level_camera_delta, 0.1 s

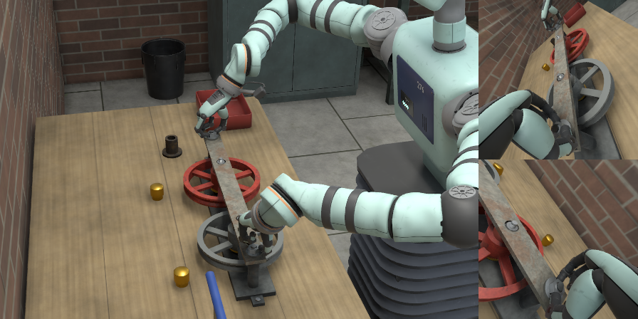R -63 873 1487, 0 100 0, -90 0 -45, 6, tips 11 26 90, 15 53 92, 6 37 55. L 31 874 1054, 0 100 -1, 63 -1 -78, 3, tips 21 -29 90, 15 -52 92, 6 -37 55. Base. Camera 970, 0 53 85, 100 0 0

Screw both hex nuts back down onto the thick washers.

R501499500500528501494t506508496i502488494m500500499 L500499498501555500497t493498498i502509496m500500499 B500500500
